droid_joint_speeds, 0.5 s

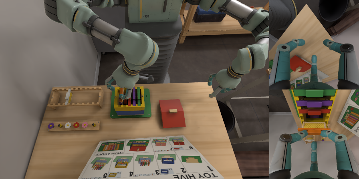R joints 115 21 -112 88 -119 122 -131, 526 -181 222, -1 -38 -92, 86 -47 19, 37, tips 0 -29 147, 24 15 147, -20 11 145. L joints 79 52 -74 104 -137 122 87, 488 289 104, 0 0 -100, 21 98 0, 59, tips 0 38 146, 33 -19 147, -33 -19 147. Torso joints 319. Base. Camera 781 -106 705, -46 -2 -89, 3 100 -3

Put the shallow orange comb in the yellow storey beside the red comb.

[0.00, -0.01, 0.00, 0.00, 0.01, 0.00, 0.00, 0.85, 0.000, 0.000, 0.000, 0.000, 0.000, 0.000, 0.000, 0.000, 0.000, 0.00, 0.00, 0.00, 0.00, 0.00, 0.00, 0.00, 0.58, 0.000, 0.000, 0.000, 0.000, 0.000, 0.000, 0.000, 0.000, 0.000, 0.000, 0.000, 0.000, 0.000]
